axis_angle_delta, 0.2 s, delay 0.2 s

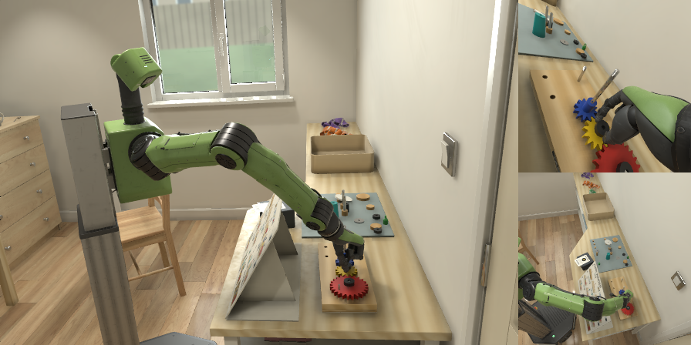R 515 -480 68, 1 1 -100, 100 10 1, 1, tips 2 36 124, 30 60 125, 6 45 70, -10 42 62. Base. Camera -103 -1413 737, 35 88 -32, 92 -39 -6

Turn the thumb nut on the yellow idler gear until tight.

position: 0.0 0.0 0.0; rotation: 0.55 -0.67 0.50 0.1; gripper: 0.0; thumb: 1.5 0.8 -0.3; index: -0.8 -1.0 -0.5; middle: 0.0 0.0 -0.1; ring: 0.0 0.0 0.0
base: 0.0 0.0 0.0
